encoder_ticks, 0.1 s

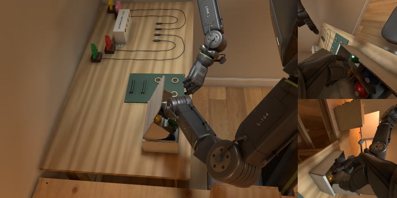R joints 68 37 -127 122 -19 -44 39, 362 -36 176, 62 1 -79, -1 100 0, 17, tips 13 19 105, 13 60 105, 5 36 63, -8 34 56, -18 33 50. L joints 38 34 -82 94 35 -42 -32, 439 70 90, 42 22 -88, 2 97 25, 0, tips 28 -66 79, 24 -92 102, 5 -34 53, -9 -32 49, -19 -31 46. Torso joints 933. Base. Camera 344 646 983, 15 -61 -78, -99 -12 -10
2820,2474,598,3441,1829,1543,2496,17,13,19,105,13,60,105,5,36,63,-8,34,56,-18,33,50,2484,2438,1113,3123,2445,1567,1682,0,28,-66,79,24,-92,102,5,-34,53,-9,-32,49,-19,-31,46,933,0,0,2048

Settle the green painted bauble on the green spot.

2820,2474,599,3440,1829,1543,2496,16,13,19,104,13,60,105,5,37,63,-8,34,56,-18,33,51,2484,2428,1106,3117,2436,1559,1678,0,28,-66,79,24,-92,102,5,-34,53,-9,-32,49,-19,-31,46,933,0,0,2048
